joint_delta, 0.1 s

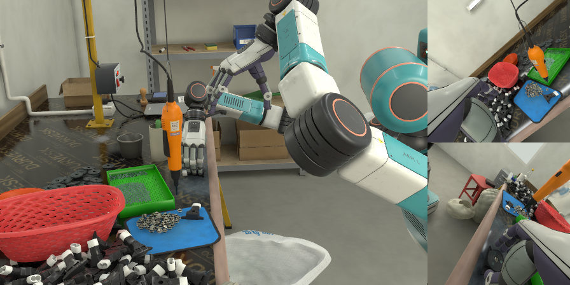R joints 87 62 -47 68 109 -100 -73, 592 -410 27, 0 2 -100, 13 99 2, 45, tips 15 17 122, 21 79 123, 4 76 123, -12 78 120, -27 79 107. L joints 137 18 -63 96 85 -115 75, 502 -7 322, 0 0 -100, -100 0 0, 93, tips 15 10 122, 21 -103 119, 4 -105 123, -13 -106 119, -28 -101 98. Torso joints 128. Camera 581 973 587, -2 -94 -33, -100 4 -3

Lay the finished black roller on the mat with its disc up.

R500500500500500500500493t500502500i500495500m500495500r500494500l500498500
